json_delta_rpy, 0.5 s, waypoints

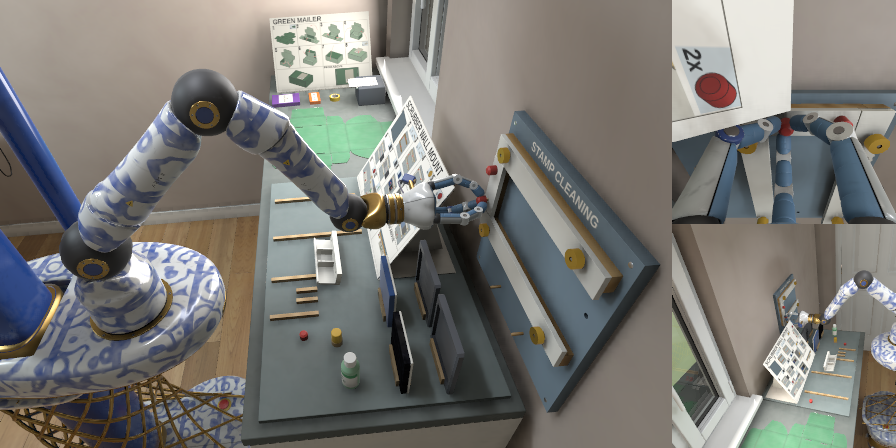R 762 56 273, 100 0 0, 0 -50 87, 12, tips 0 -12 146, 14 8 145, -12 6 146. Base. Camera 460 -555 801, 3 74 -67, 100 -8 -4

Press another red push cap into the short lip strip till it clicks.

{"arm": {"position": {"x": 7.2, "y": 0.1, "z": -0.4}, "grip": 0.00, "thumb": {"thumb_x": 2.0, "thumb_y": 13.9, "thumb_z": -7.0}, "index": {"index_x": -23.0, "index_y": -13.1, "index_z": -15.0}, "middle": {"middle_x": 21.0, "middle_y": -9.0, "middle_z": -13.0}}, "base": {"forward": 0.0, "left": -0.1, "turn_left": 0.0}}
